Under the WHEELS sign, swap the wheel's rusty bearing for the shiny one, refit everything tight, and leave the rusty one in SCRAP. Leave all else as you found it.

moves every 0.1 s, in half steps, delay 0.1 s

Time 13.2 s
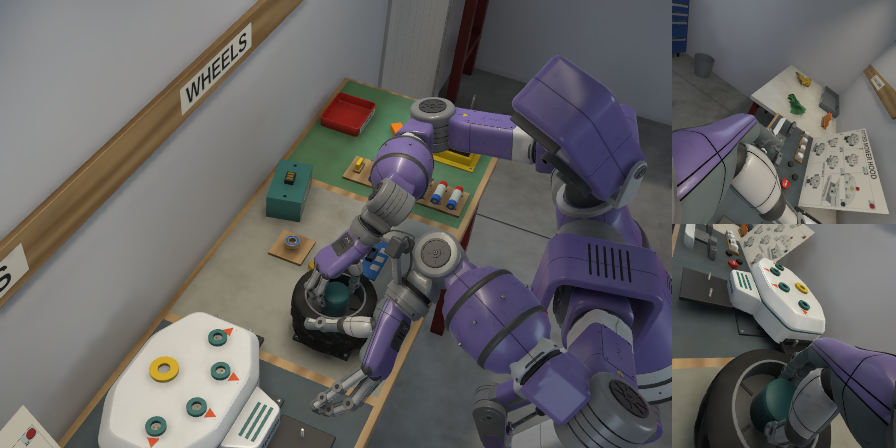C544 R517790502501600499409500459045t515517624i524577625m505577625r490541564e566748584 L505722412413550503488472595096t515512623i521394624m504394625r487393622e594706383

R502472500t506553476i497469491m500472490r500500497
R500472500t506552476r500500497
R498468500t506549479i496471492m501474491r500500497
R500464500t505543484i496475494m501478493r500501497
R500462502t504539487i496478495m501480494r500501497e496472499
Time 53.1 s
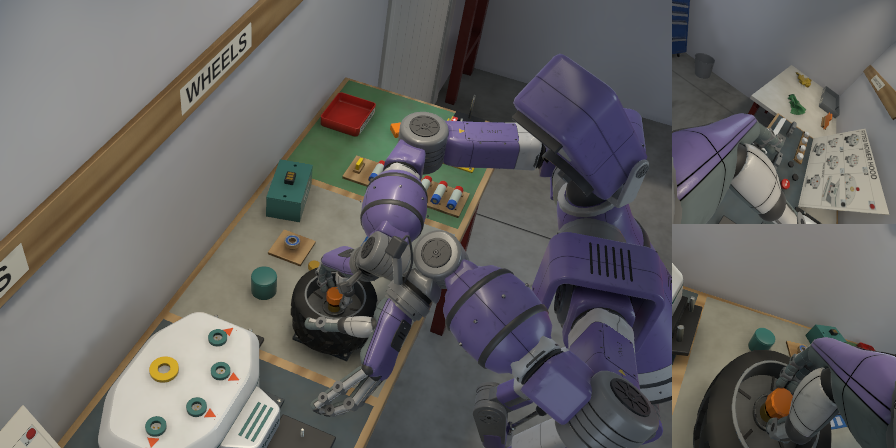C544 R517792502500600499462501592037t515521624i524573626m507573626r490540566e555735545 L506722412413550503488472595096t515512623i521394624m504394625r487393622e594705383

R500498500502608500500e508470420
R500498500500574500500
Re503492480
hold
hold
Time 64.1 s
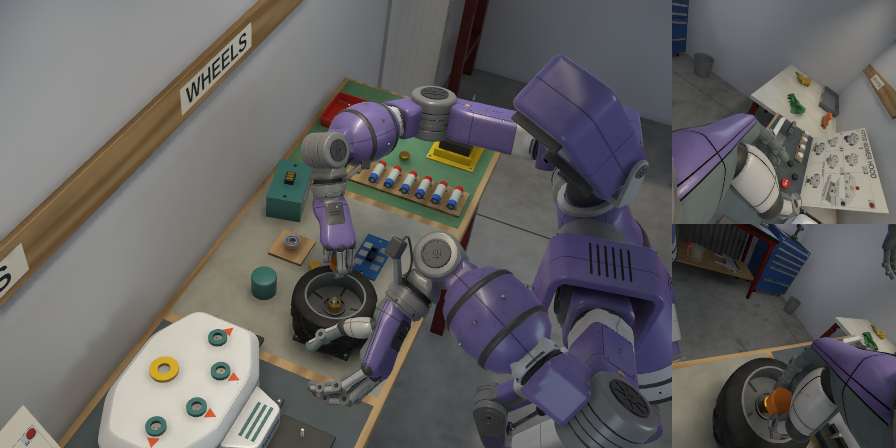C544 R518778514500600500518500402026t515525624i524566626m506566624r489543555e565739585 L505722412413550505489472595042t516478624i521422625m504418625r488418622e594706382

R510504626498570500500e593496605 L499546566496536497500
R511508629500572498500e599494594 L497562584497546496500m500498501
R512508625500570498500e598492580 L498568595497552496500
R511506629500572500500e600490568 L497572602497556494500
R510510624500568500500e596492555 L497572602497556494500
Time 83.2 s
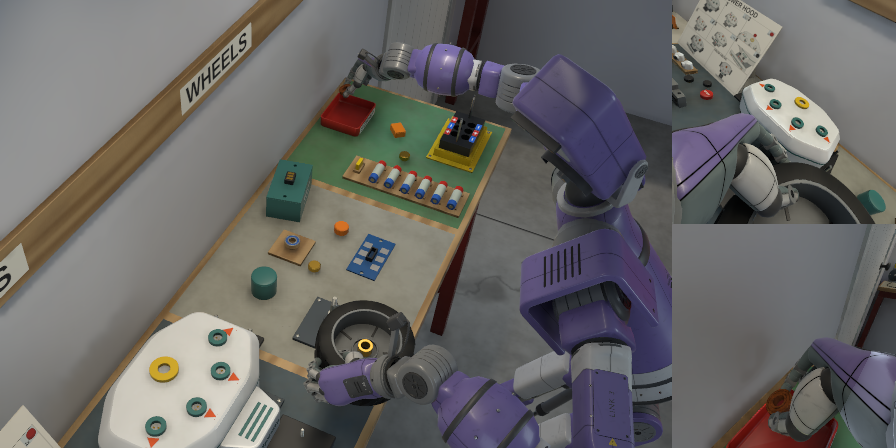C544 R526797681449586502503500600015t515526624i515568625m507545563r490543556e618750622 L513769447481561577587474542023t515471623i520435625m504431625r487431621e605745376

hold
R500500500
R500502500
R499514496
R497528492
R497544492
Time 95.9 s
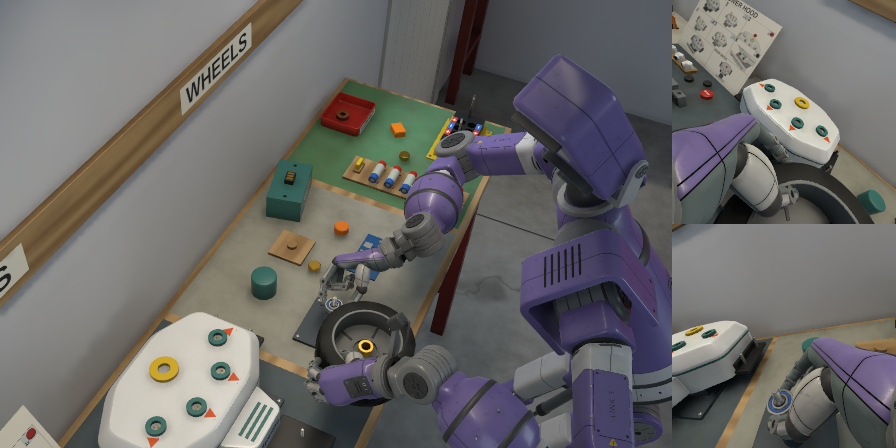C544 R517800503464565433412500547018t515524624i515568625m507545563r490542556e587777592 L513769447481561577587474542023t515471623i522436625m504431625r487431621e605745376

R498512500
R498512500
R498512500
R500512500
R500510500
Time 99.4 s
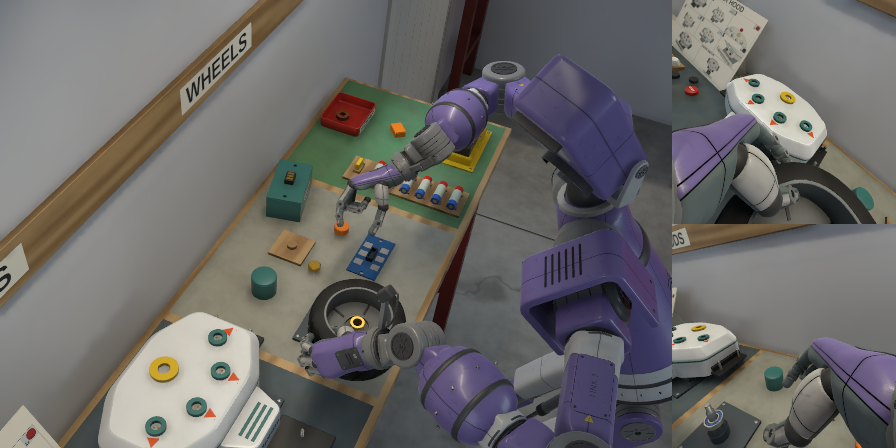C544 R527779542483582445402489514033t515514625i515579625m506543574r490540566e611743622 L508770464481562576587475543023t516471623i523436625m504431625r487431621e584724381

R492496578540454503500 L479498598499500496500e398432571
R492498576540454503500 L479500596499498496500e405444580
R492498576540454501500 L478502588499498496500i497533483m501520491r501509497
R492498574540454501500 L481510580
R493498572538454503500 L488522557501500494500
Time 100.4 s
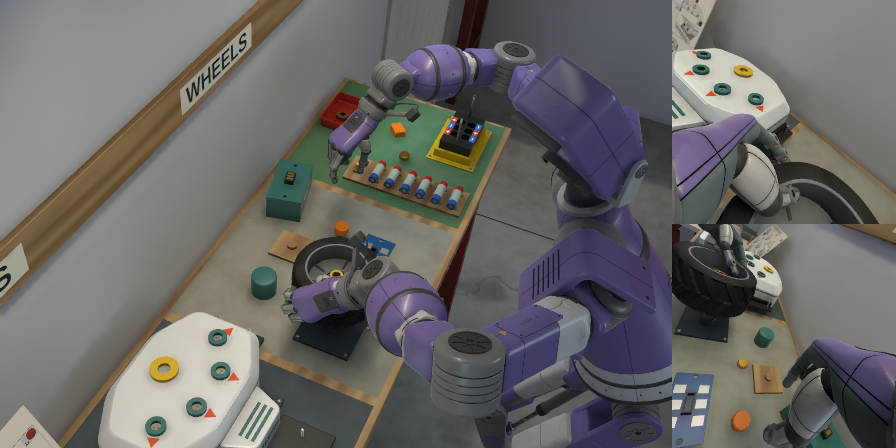C544 R523778578500600499419499442033t515514625i515579625m506543574r490540566e610736622 L501782494483566573586474544023t516471623i522436625m504431625r488432621e554716405

L502518498
L502506498
R502500500
hold
hold
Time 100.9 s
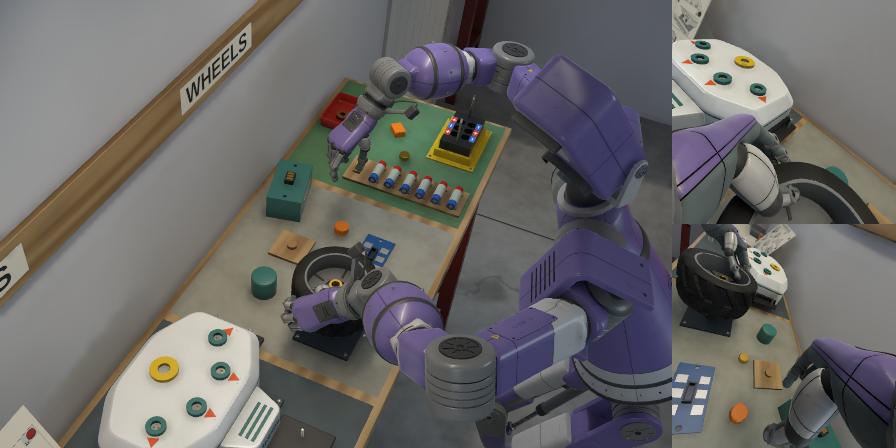C544 R523778579501600500419500441033t515514625i515579625m506543574r490540566e610736622 L502786494483566573586474544023t516471623i522436625m504431625r488432621e554718406

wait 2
L503500496500500500500
L504504497498500502500
L504508497498500502500
L502508498
L502508498
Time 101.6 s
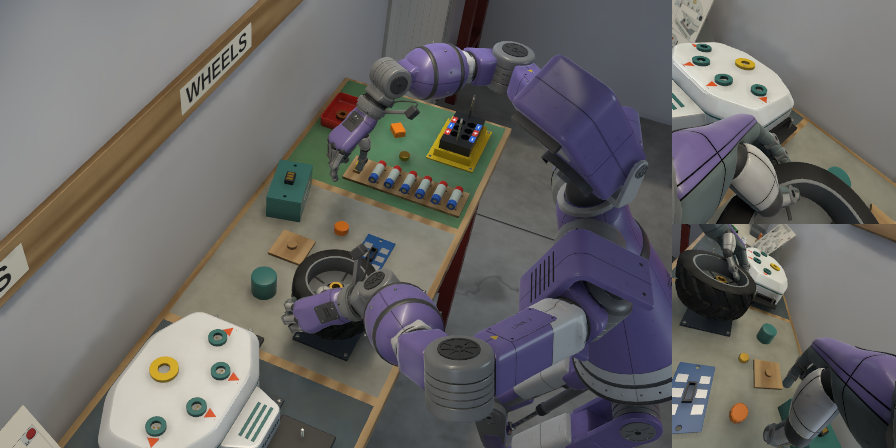C544 R523778579501600500419500441033t515514625i515579625m506543574r490540566e610736622 L502787494481567572587477544023t516471623i522436625m504431625r488432621e554719406

L502506498
L502506498t511451471
L500506498
L500508498
L500508498
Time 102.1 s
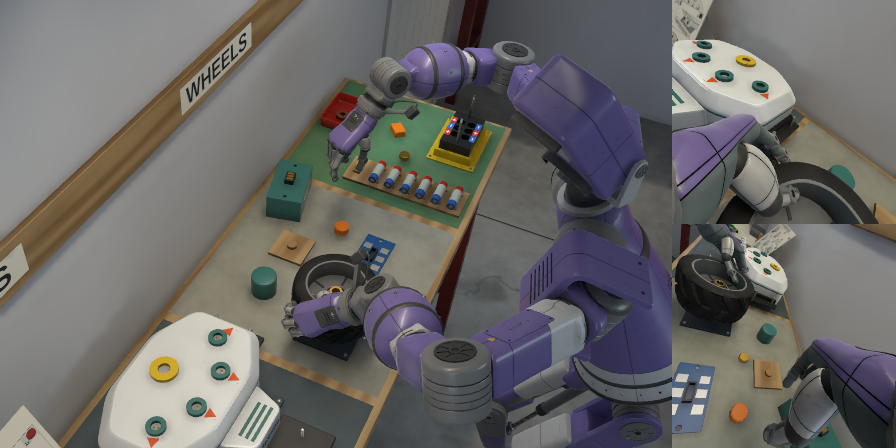C544 R523778579501600500419500441033t515514625i515579625m506543574r490540566e610736622 L502790493481567572587477544023t516471623i522436625m504431625r488432621e553721406

L502506500
L502506500
L502506500
L500508498
L498506498
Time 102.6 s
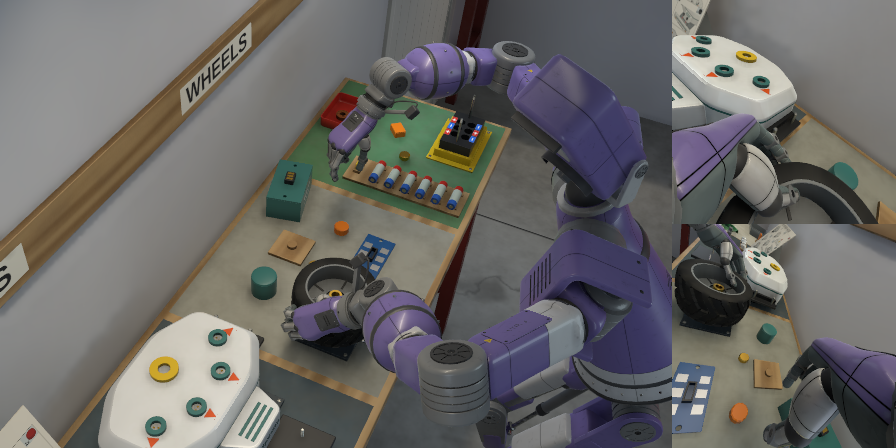C544 R523778579501600500419500441033t515514625i515579625m506543574r490540566e610736622 L502792493481567572587477544023t516471623i522436625m504431625r488432621e552723406

L498506498
L498506498
L498508498
L500508498
L500508498
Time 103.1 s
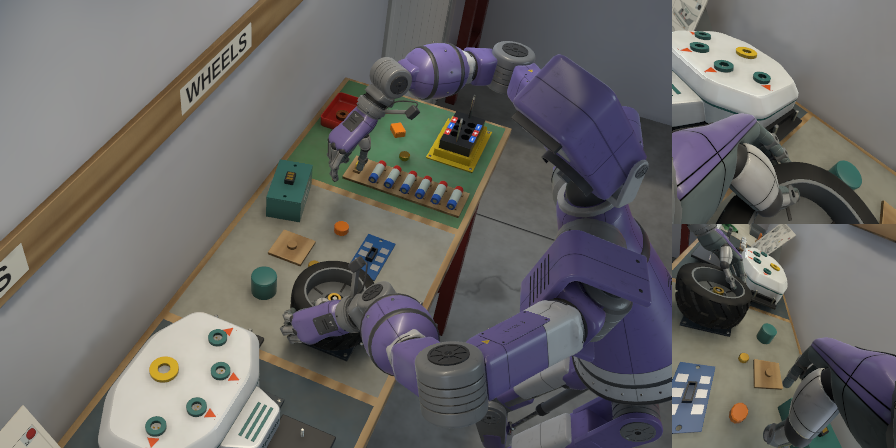C544 R523778579501600500419500441033t515514625i515579625m506543574r490540566e610736622 L502795493481567572587477544023t516472624i522436625m504431625r488432620e552724407

L500506498
L502506498
L504508499
L502508500
L502504500
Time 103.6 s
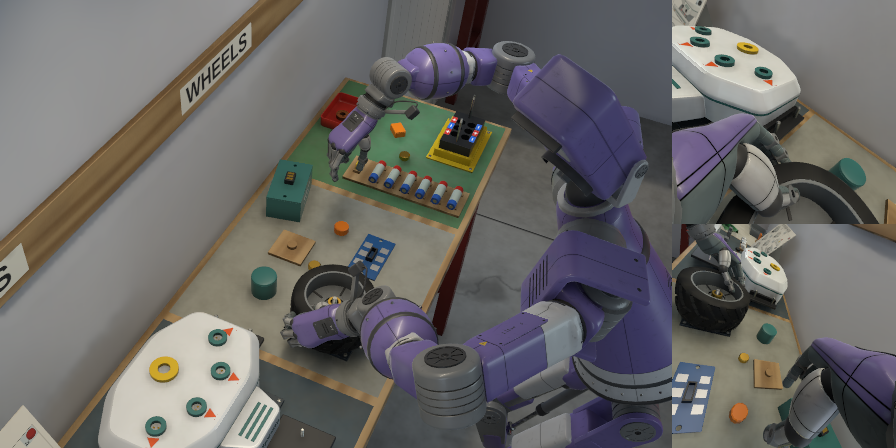C544 R523778579501600500419500441033t515514625i515579625m506543574r490540566e610736622 L502798493481567572587477544023t516471623i522436625m504431625r488432621e551726407

hold
hold
L502500500
hold
Lt510451471r501508498
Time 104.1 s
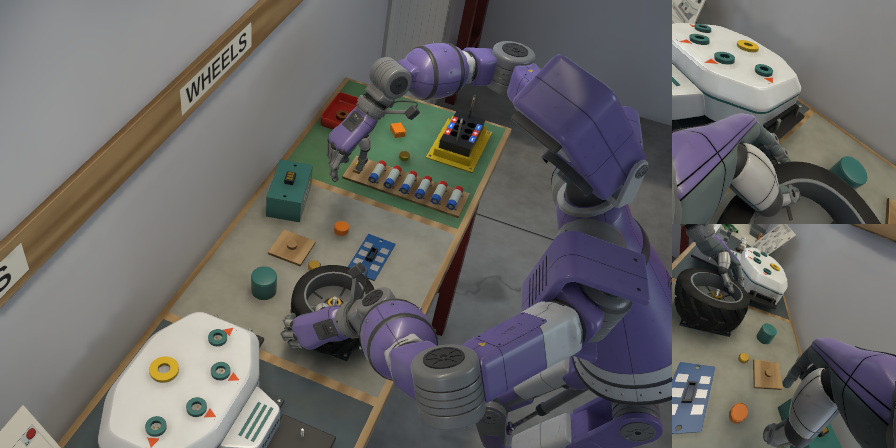C544 R523778579501600500419500441033t515514625i515579625m506543574r490540566e610736622 L502798493481567572587477544023t517471624i522436625m504432625r488433620e551726407

hold
hold
hold
hold
hold
hold
hold
hold
hold
hold
Lt509451471
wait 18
Lt508451471r501509497
hold
hold
hold
hold
hold
hold
hold
hold
hold
hold
hold
hold
hold
Ri500501501m500500501
Rt500495501i502507502m500501510
Rt500486501i505516501m499508530
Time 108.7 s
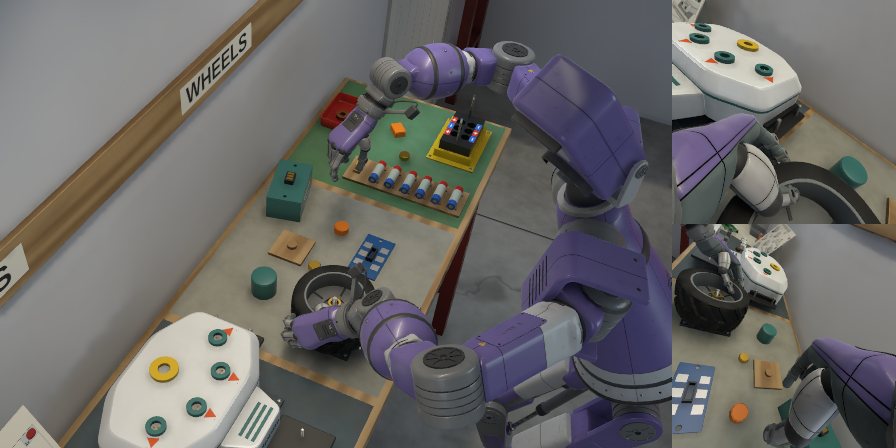C544 R523778579501600500419500441033t515514625i515581626m506543575r490540566e610736622 L502798493481567572587477544023t516471623i522436625m504432625r488433621e551726407

Rt500479499i506519499m499535546
Rt500480497i507518497m500555537
Rm501547518
Rm501530503
hold
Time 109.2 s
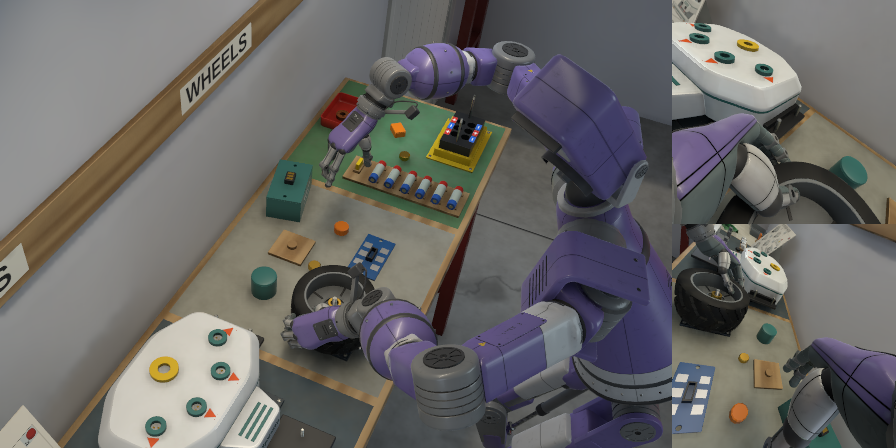C544 R523778579501600500419500441095t515489623i523605624m505594626r490540566e610736622 L502798493481567572587477544023t516471623i522436625m504432625r488433621e551726407

hold
hold
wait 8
L500496498503500496500
hold
hold
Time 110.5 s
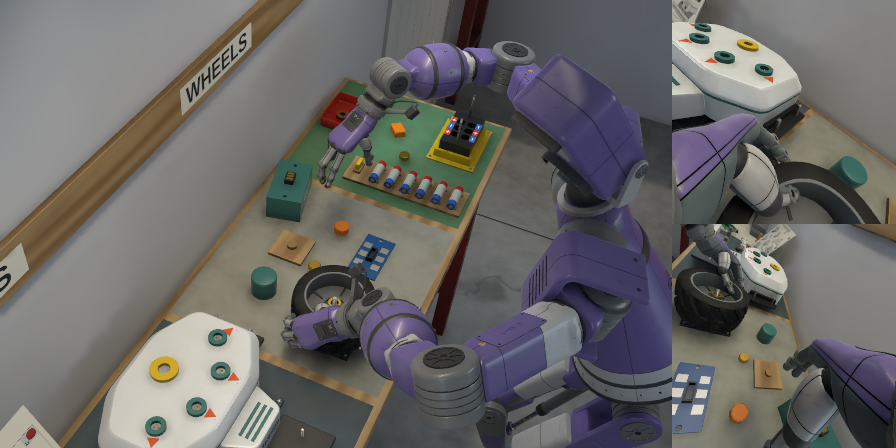C544 R523778579501600500419500441096t515488623i524606624m506606626r490540566e610736622 L502798493482567572586476544023t515471623i522436625m504431625r488433621e551726407

hold
hold
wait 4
Rt500510502i500492502m501497500 L500500500500500500500t505465485i498523490m500513495r500506498
Rt500515502i500486502m501491500 Lt501491498i499506498m500503499r500501500
R500500500t500516501i500485501m500489500 Lt500501500i501500500m500499500r500499500
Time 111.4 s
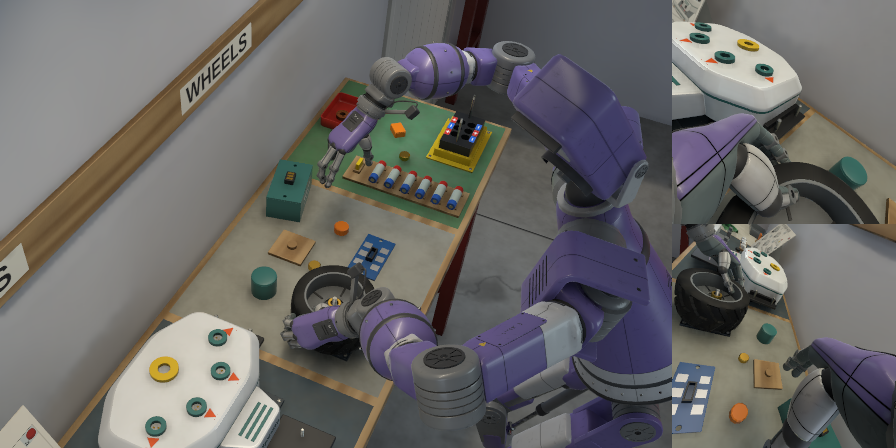C544 R523778579501600500419500441096t515490623i524604625m506605626r490540566e610736622 L502798493481567572586477544023t515471623i521436625m504432625r488432621e551726407

Rt500512500i500490500m500489500 Lt500501500i501499500m501499500r500498500
Rt500511500i500491500m500489500 Lt500501500i500498500m500498500r500498500
Ri500490500m500489500 Lt500501500i500498500m500498500r500498500
Rt500507500m500488500 Lt500507500i500494500m500493500r500493500
Rt500505500i500502500m500500499 Lt500514500i500489500m500489500r500488501
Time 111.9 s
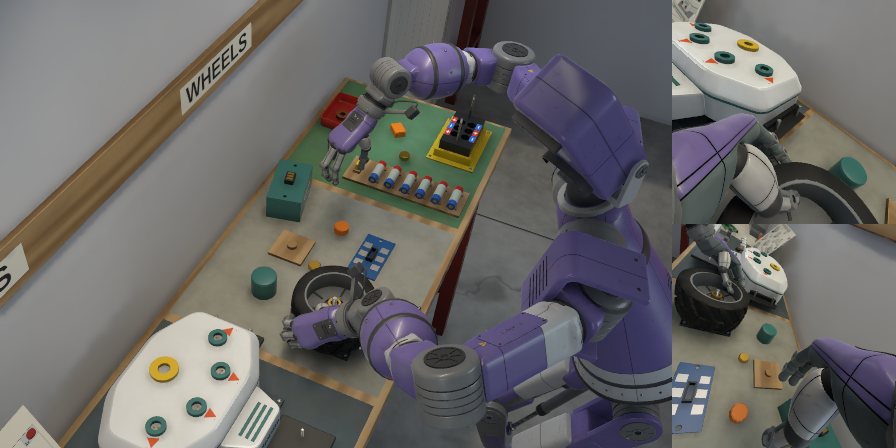C544 R523778579501600500419500441059t515511625i524583626m506587626r490540566e610736622 L502798493481567572586476544029t515475624i522433625m504428625r488430621e551726407

Rt500498500i500500499m500499500 Lt500513500i499488500m500490500r500488501
Rt500498500i500499500m500499500 Lt500507500m500495500r500494500
Rt500504500i500495500m500495500r500500499 Lt500501500m500501500r499500500
Rt500500499i500499500m500499500 Lm500502500
Rt500501500i500499500m500499500r500500501 Lm500501500
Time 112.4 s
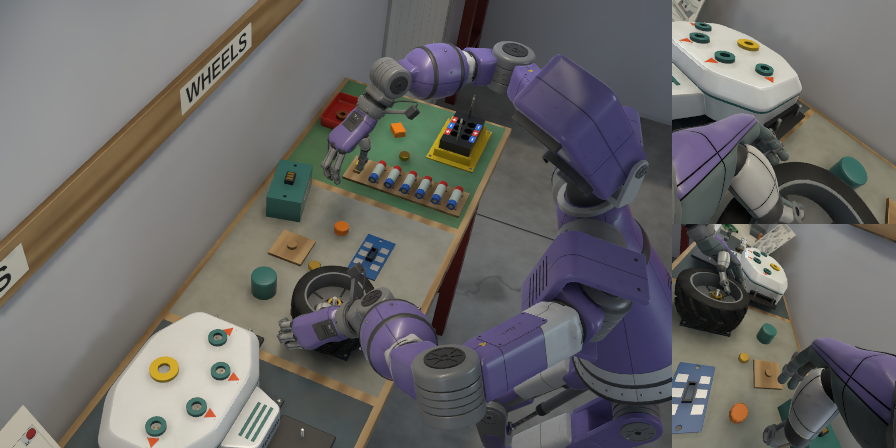C544 R523778579501600500419500441050t515515625i524579626m506580625r490540566e610736622 L502798493481567572586476544054t515488624i521419625m504419625r487418622e551726407

Rm500498500r500500501
Rm500498500 L500498500
L502492500498500502500
L502482500
L502470502
L500464500
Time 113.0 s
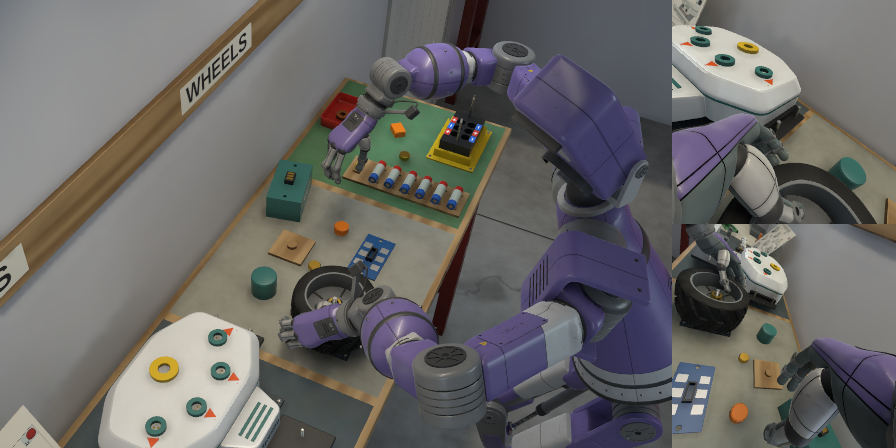C544 R523778579501600500419500441049t515515625i524579626m506579625r490540566e610736622 L502796493481567572587477545053t515487624i521419625m504419625r487418622e552724407

L500456500
L500452500
L500450500
L501448494500500502500
L501436478
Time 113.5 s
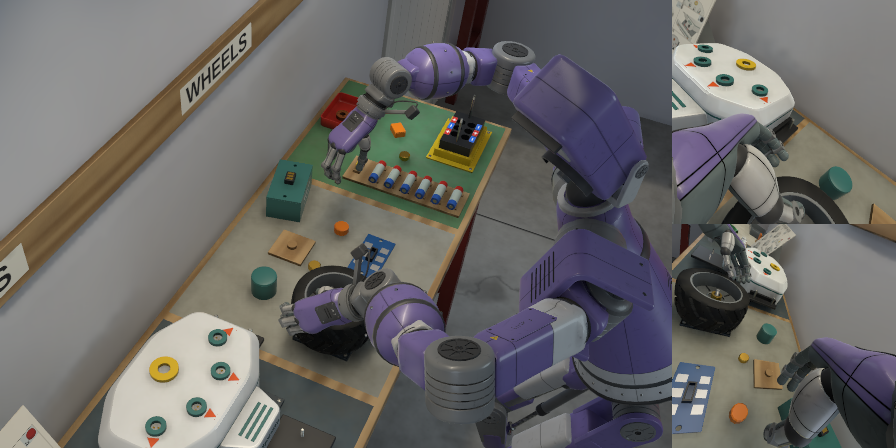C544 R523778579501600500419500441049t515515625i524579626m506579625r490540566e610736622 L502784493481567572586477545053t515487624i521419625m504419625r487419622e555717405

R500502498 L502426454501500506500
R499510490 L503438416503502510500
R499524478 L504458381502500514500
R498542466 L503472367502500516500
R497558465502500502500 L504474361502500516500
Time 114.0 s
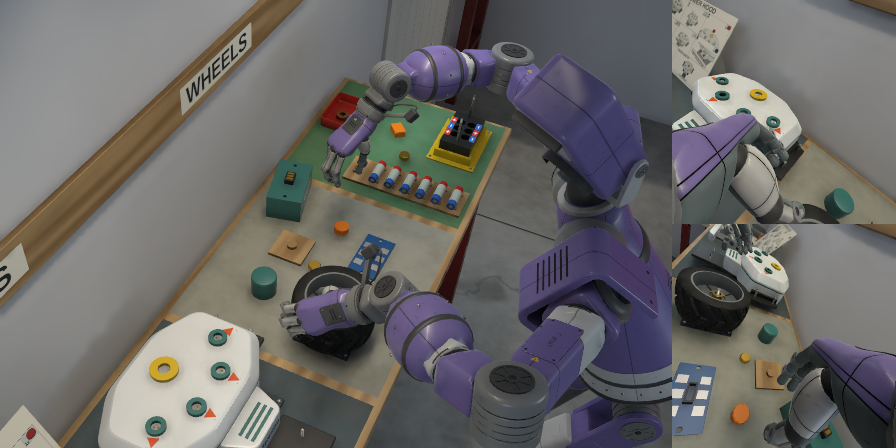C544 R523782576501600500419500441049t515515625i524579626m506579625r490540566e608737621 L503770474475565572588484545053t515487624i521419625m504419625r487419622e578721385

R497562475 L506476366502502516500
R498564486 L506476366502500518500
R501560494 L505476370502500518500e613608485
R500554500 L503480385500500514500e581568499
R500544502 L503486414499500510500e556540501
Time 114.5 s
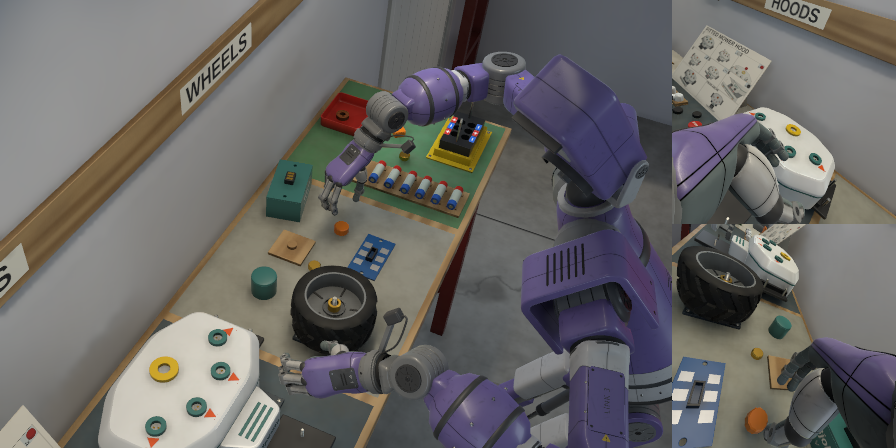C544 R523796571500600500419500441049t515515625i524579626m506579625r490540566e607742620 L503763443467559574590495544053t515487624i521419625m504419625r487419622e603745376

R500532500 L501492448499500506500e530520502
R500518500 L499496476499500504500
hold
L500500500
hold
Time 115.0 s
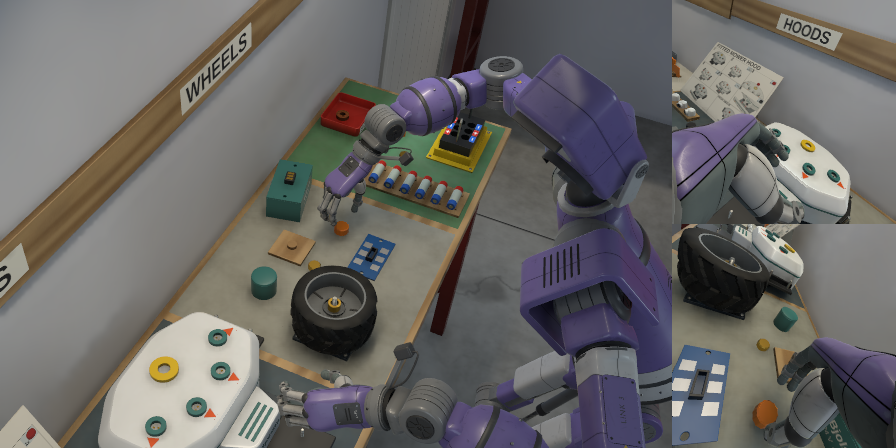C544 R523803571500600500419500441049t515515625i524579626m506579625r490540566e607744620 L504761430464557574590500544053t515487624i521419625m504419625r487419622e611750377

hold
R500512500
R500526500498502500500
R500540500
R498542502500500500500
R500540502
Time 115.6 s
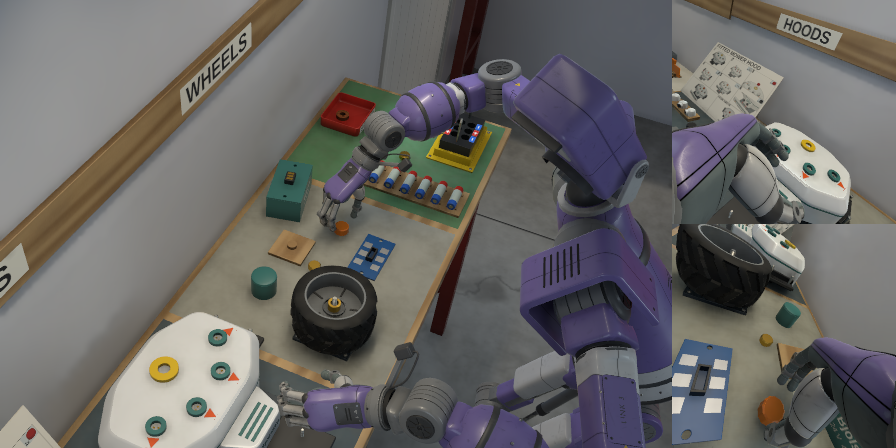C544 R523810571500600500419500441049t515515625i524579626m506579625r490540566e606747619 L504761430464557574590500544053t515487624i521419625m504419625r487419622e611750377

R500530500
R500518500
hold
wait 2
Rt500505500i500495500m500495500
hold
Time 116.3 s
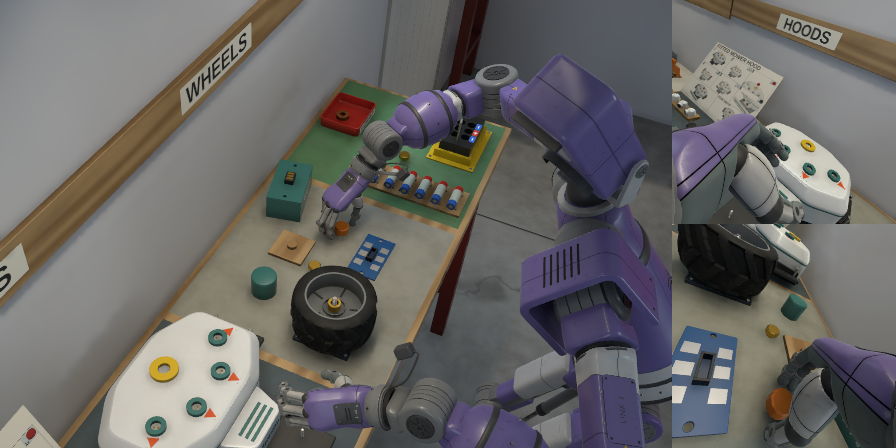C544 R522814571500600500419500441049t515515625i524579626m506579625r490540566e606749619 L504761430464557574590500544053t515487624i521419625m504419625r487419622e611750377

Rt500505500i500494500m500495500
Rt500504500i500494500m500495500
Rt500504500i500494500m500495500
Rt500505500i500494500m500495500
Rt500505500i500494500m500495500
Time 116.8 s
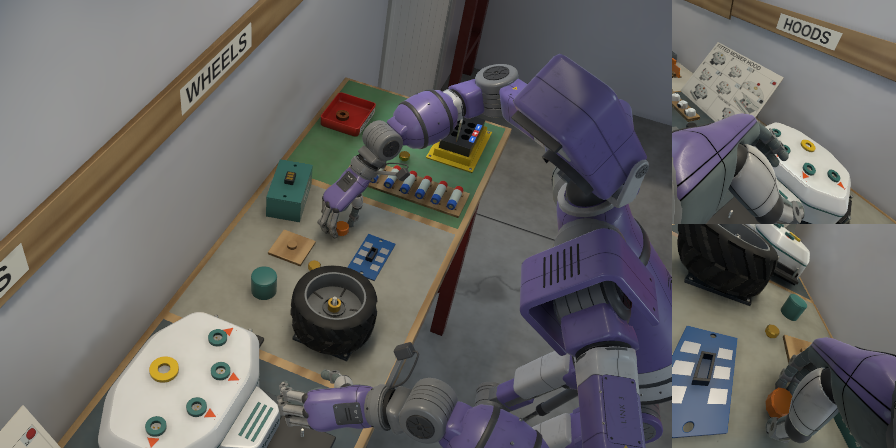C544 R522814571500600500419500441032t515522625i524569626m506570625r490540566e606749619 L504761430464557574590500544053t515487624i521419625m504419625r487419622e611750377

Rt500502500i500496500m500495500
Rt500500499i500499500m500495500
Rt500506499i499496499m500499499
Rt501513497i499493498m500497498r500500498
Rt501515497i499493498r500500497
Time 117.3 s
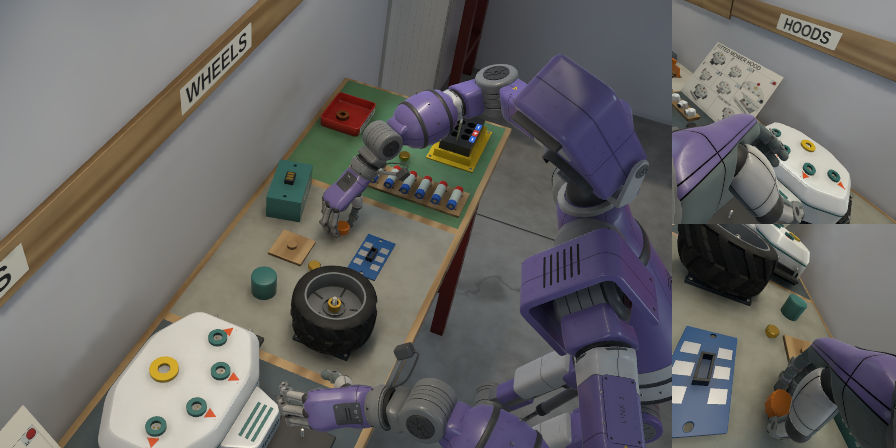C544 R522814571500600500419500441028t515523625i524566626m506566625r490540566e606749619 L504761430464557574590500544053t515487624i521419625m504419625r487419622e611750377

R500492500m500495498r500500497
R500478500i499493498r500500497e499484504
R500452500i499492498r500500497
R500426500r500500497
R500406500t502514497r500500497
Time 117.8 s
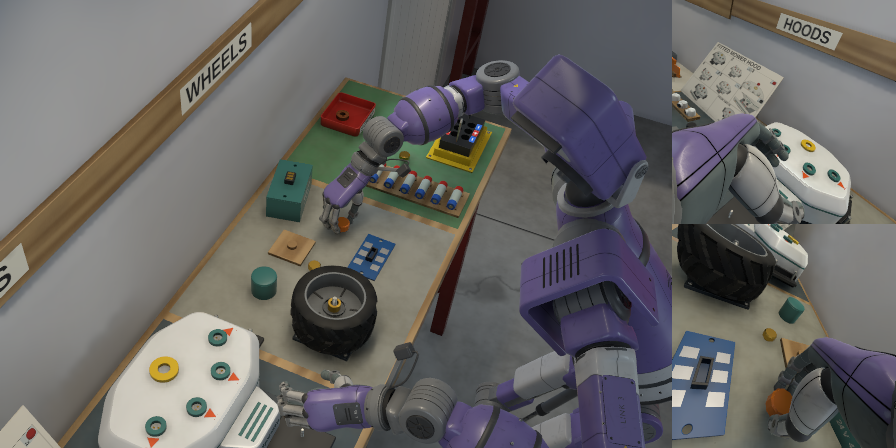C544 R523807571500600500419500441026t515524624i524565626m506566625r490540561e606745620 L504761430464557574590500544053t515487624i521419625m504419625r487419622e611750377

R500400500r500501497
R499402490500494500500r500501497
R497404473500486500500t502515497m499494498
R495424443500472500500i498491498r500501498e458474484
R492454410500454498500m500494498e437484474
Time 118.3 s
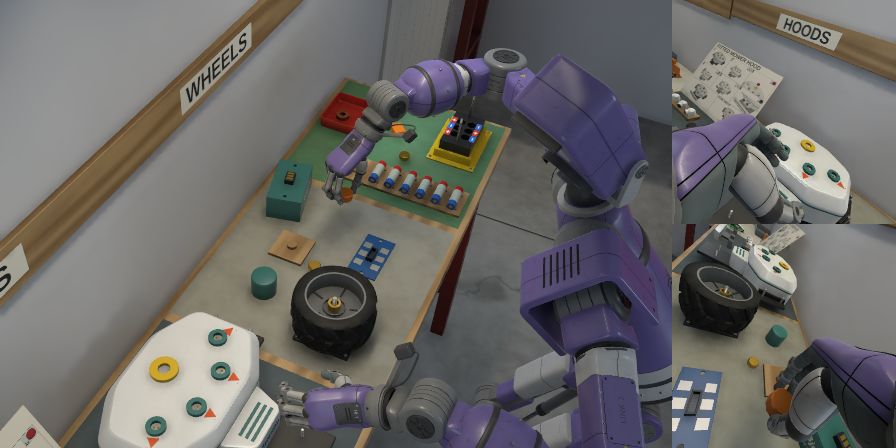C544 R522782568499600500423499436026t515525624i524566626m506566625r490541557e603738620 L504761430464557574590500544053t515487624i521419625m504419625r487419622e611750377

R491480386500442498500t502515496i498491497r500501499
R488496373500436500500t502516496r500501500
R488500373500434500500t502517496i499490497m500493498
R491502372498434500500e404508421
R491502372498434500500e409506411
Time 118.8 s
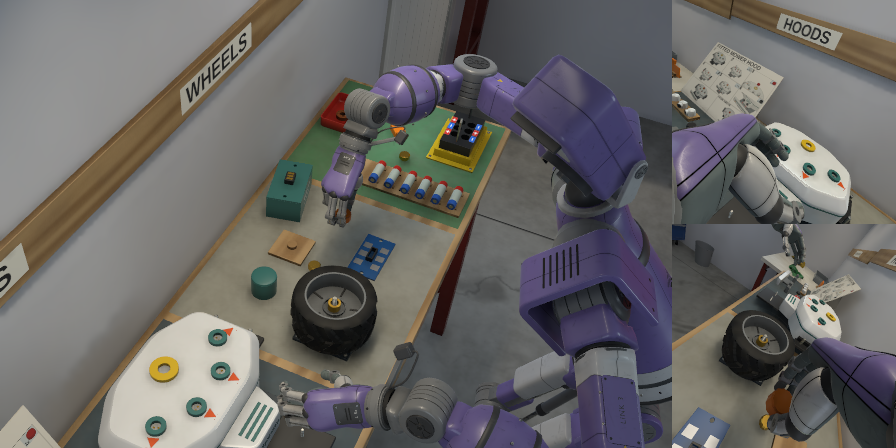C544 R520779542500600501461500408026t515525625i524566626m506566625r490543556e585739609 L504761430464557574590500544053t515487624i521419625m504419625r487419622e611750377

R490502376500436500500e414506400
R490504378500438500500e420508389
R491504382500440502500e429504382
R494516408500448502500e447506396
R497530443500460502500
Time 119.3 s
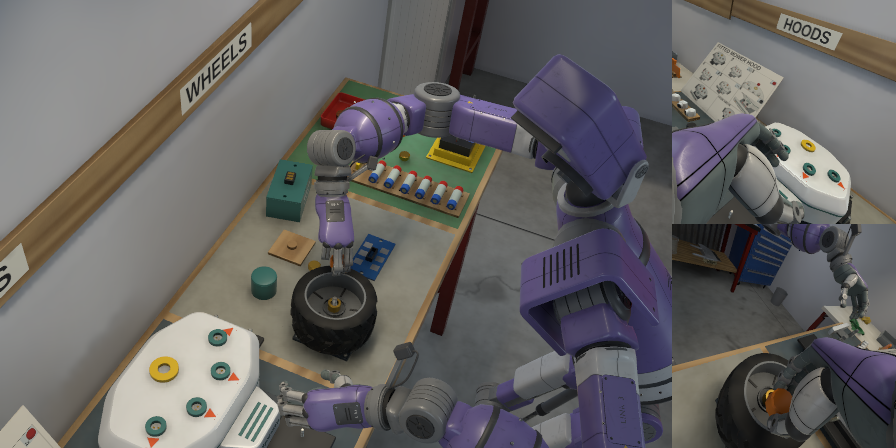C544 R518780507500600500521500402026t515525625i524566626m506566625r490543556e562740577 L504761430464557574590500544053t515487624i521419625m504419625r487419622e611750377

R497538475500472500500
R499534494500482500500
R500524498500490500500
R500512500
hold
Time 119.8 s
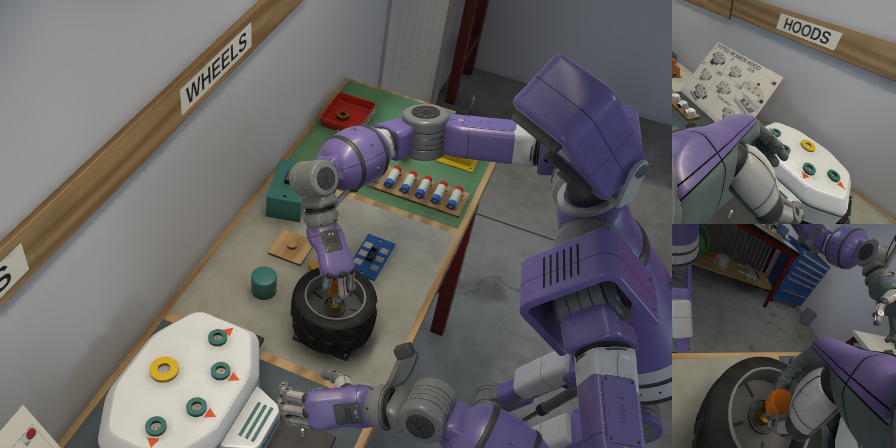C544 R517787502500600500539500408026t515525625i524566626m506566625r490543556e560744570 L504761430464557574590500544053t515487624i521419625m504419625r487419622e611750377

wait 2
R498502500
R498506498
R498510498
R500510500
R500508500
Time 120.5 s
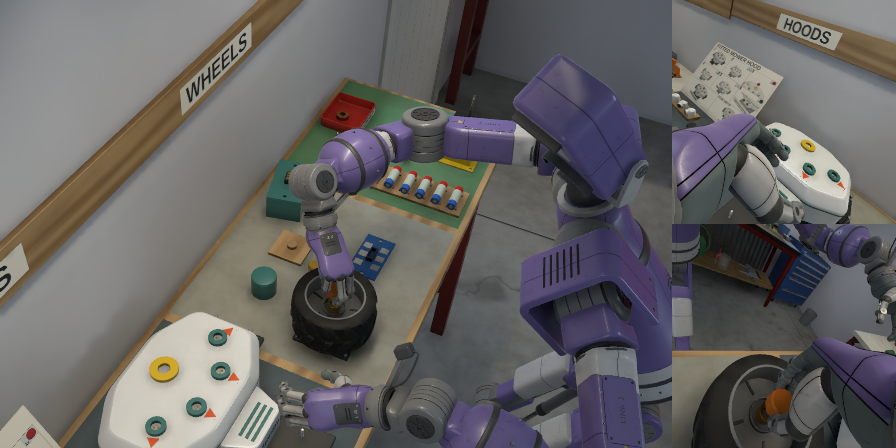C544 R517789502500600500539500408026t515525625i524566626m506566625r490543556e560745570 L504761430464557574590500544053t515487624i521419625m504419625r487419622e611750377

R500508500
R500508500
R500510500
R500508500
R500508500
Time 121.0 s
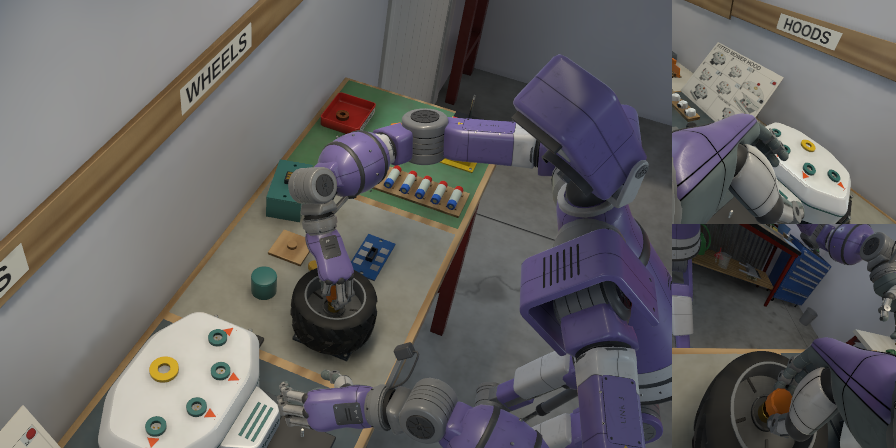C544 R517791502500600500539500408026t515525625i525566626m506566625r490543556e560746570 L504761430464557574590500544053t515487624i521419625m504419625r487419622e611750377

hold
R500500500
hold
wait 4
R500500502500506500500
R500502502500516500500
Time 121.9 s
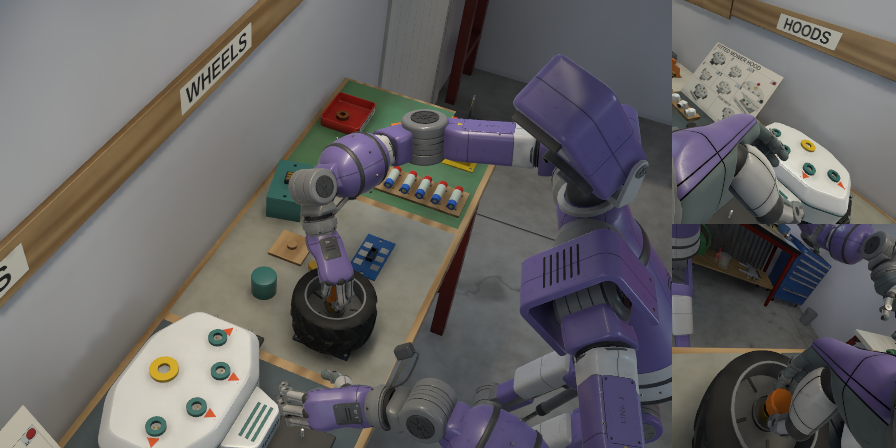C544 R517791502500600500538500407026t515525625i525566626m506566625r490543556e560746570 L504761430464557574590500544053t515487624i521419625m504419625r487419622e611750377

R500502502500536500500
R500502502500554500500
R500502502500576500500
R499502504500592500500e528482566
R499502504500598500500
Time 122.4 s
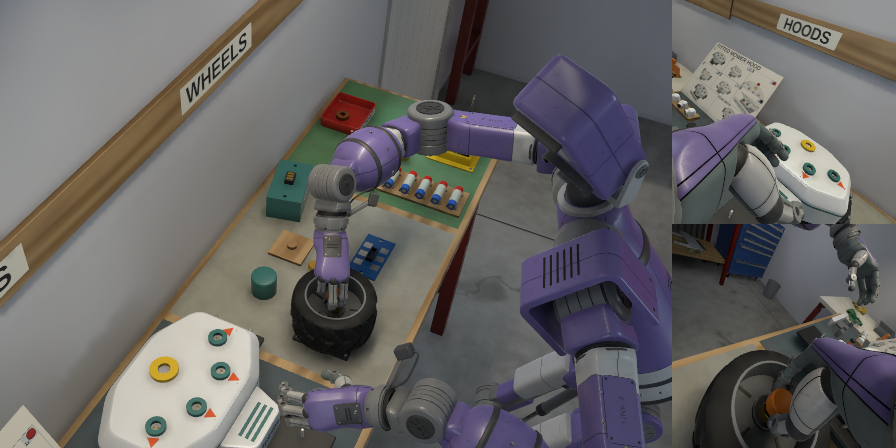C544 R517791502500600500486501401026t515525624i525566626m507566625r490543556e565745582 L504761430464557574590500544053t515487624i521419625m504419625r487419622e611750377

R500502502500596500500e519482539
R500502502500594500500
R502502502500596500500
R501502504500602500500
R500504502500608500500
